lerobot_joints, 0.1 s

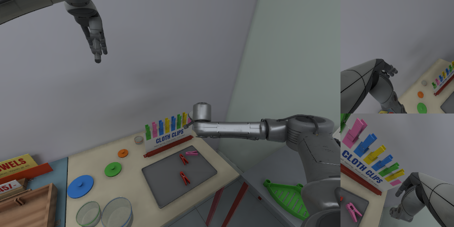R joints 52 65 -67 107 27 -72 62, 699 -383 214, 7 -35 -93, 100 -3 8, 20, tips 14 26 134, 17 76 136, 7 47 80, -11 44 71. L joints 107 40 -58 91 76 -100 71, 676 20 638, 0 0 -100, -100 0 0, 104, tips 9 10 133, 25 -112 135, 7 -113 135, -11 -113 131. Torso joints 839. Base. Camera 141 -31 736, 79 -27 -56, -32 -95 0
{"right_j1.pos": 51.8, "right_j2.pos": 65.5, "right_j3.pos": -66.8, "right_j4.pos": 107.4, "right_j5.pos": 27.4, "right_j6.pos": -71.9, "right_j7.pos": 61.9, "right_grip.pos": 19, "right_thumb_x.pos": 14.5, "right_thumb_y.pos": 25.6, "right_thumb_z.pos": 134.1, "right_index_x.pos": 16.5, "right_index_y.pos": 75.8, "right_index_z.pos": 135.6, "right_middle_x.pos": 6.7, "right_middle_y.pos": 47.0, "right_middle_z.pos": 80.2, "right_ring_x.pos": -10.9, "right_ring_y.pos": 43.9, "right_ring_z.pos": 70.9, "left_j1.pos": 106.6, "left_j2.pos": 40.1, "left_j3.pos": -58.0, "left_j4.pos": 90.9, "left_j5.pos": 76.0, "left_j6.pos": -100.3, "left_j7.pos": 70.7, "left_grip.pos": 100, "left_thumb_x.pos": 8.8, "left_thumb_y.pos": 9.9, "left_thumb_z.pos": 133.1, "left_index_x.pos": 24.9, "left_index_y.pos": -112.5, "left_index_z.pos": 134.8, "left_middle_x.pos": 6.5, "left_middle_y.pos": -112.6, "left_middle_z.pos": 135.3, "left_ring_x.pos": -11.3, "left_ring_y.pos": -113.2, "left_ring_z.pos": 131.3, "t1.pos": 838.7, "forward.pos": 0.0, "left.pos": 0.0, "turn_left.pos": 0.0}

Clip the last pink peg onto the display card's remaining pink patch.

{"right_j1.pos": 45.9, "right_j2.pos": 66.9, "right_j3.pos": -63.6, "right_j4.pos": 106.9, "right_j5.pos": 28.2, "right_j6.pos": -64.2, "right_j7.pos": 66.6, "right_grip.pos": 18, "right_thumb_x.pos": 14.4, "right_thumb_y.pos": 25.1, "right_thumb_z.pos": 134.0, "right_index_x.pos": 16.4, "right_index_y.pos": 75.8, "right_index_z.pos": 135.3, "right_middle_x.pos": 6.6, "right_middle_y.pos": 47.3, "right_middle_z.pos": 79.6, "right_ring_x.pos": -11.0, "right_ring_y.pos": 44.1, "right_ring_z.pos": 70.5, "left_j1.pos": 106.6, "left_j2.pos": 40.1, "left_j3.pos": -58.0, "left_j4.pos": 90.9, "left_j5.pos": 76.0, "left_j6.pos": -100.3, "left_j7.pos": 70.7, "left_grip.pos": 100, "left_thumb_x.pos": 8.8, "left_thumb_y.pos": 9.9, "left_thumb_z.pos": 133.1, "left_index_x.pos": 24.9, "left_index_y.pos": -112.4, "left_index_z.pos": 134.8, "left_middle_x.pos": 6.5, "left_middle_y.pos": -112.6, "left_middle_z.pos": 135.3, "left_ring_x.pos": -11.3, "left_ring_y.pos": -113.2, "left_ring_z.pos": 131.3, "t1.pos": 838.7, "forward.pos": 0.1, "left.pos": 0.0, "turn_left.pos": 0.0}
